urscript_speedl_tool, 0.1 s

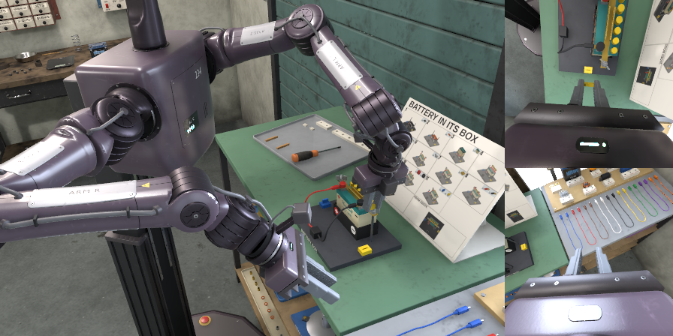R 80 546 495, 70 71 -3, -4 0 -100, 26. L 233 633 823, -7 98 19, 94 1 33, 18. Base. Camera 814, -4 52 85, 100 8 0

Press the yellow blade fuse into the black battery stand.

speedl(in_tool([-0.003, 0.014, 0.003, 0.00, 0.00, 0.00]), a=5) # right
rq_move(196) # right
speedl(in_tool([-0.009, -0.007, -0.001, 0.00, 0.00, 0.00]), a=5) # left
rq_move(255) # left
set_base([0.000, 0.000, 0.00])
